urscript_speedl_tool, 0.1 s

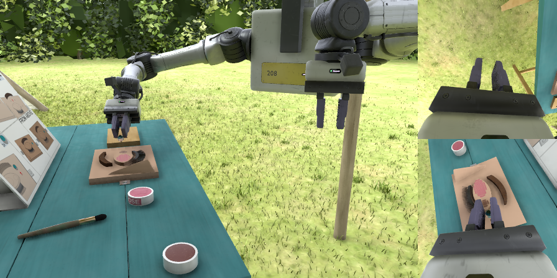R -250 251 922, 3 53 -85, -100 0 -4, 14. L 214 151 599, -4 99 -12, -96 0 30, 22. Base. Camera 330, 0 29 96, 100 1 0

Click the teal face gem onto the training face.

speedl(in_tool([-0.072, 0.004, 0.059, 0.00, 0.00, 0.00]), a=5) # right
rq_move(219) # right
speedl(in_tool([0.000, 0.000, 0.000, 0.00, 0.00, 0.00]), a=5) # left
rq_move(194) # left
set_base([0.000, 0.000, 0.00])
